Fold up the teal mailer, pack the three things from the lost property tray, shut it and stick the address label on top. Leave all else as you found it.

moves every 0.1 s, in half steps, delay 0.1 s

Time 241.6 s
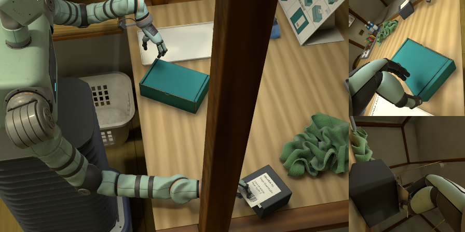C553 R550802404582545465555423532000t513535603i518548605m503543604e429795416 L478786545488599508415486552048t513491604i517431605m504431605e408775585

hold
hold
hold
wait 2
R498492500
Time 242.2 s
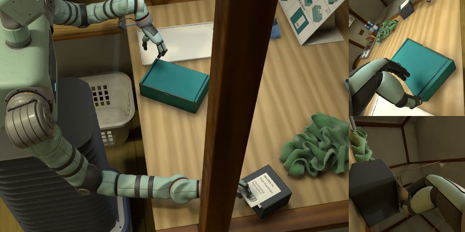C553 R550802404582545465555423532000t514535603i518547605m504543604e429795416 L478786545488599508415486552048t513491604i517431605m504431605e408775585

R496484499
R494476499
R492466501m500496498
R488456500
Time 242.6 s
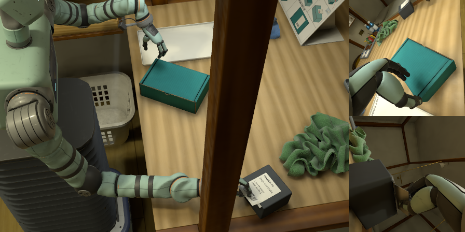C553 R551799404582545465556423532000t514535603i518546604m504543604e428796415 L478786545488599508415486551048t513491604i517431605m504431605e408775585

R488450500t500504499i499497499m500497499
R490448500
R490450500
R490452500t500506498i499496498m500496498e501496470
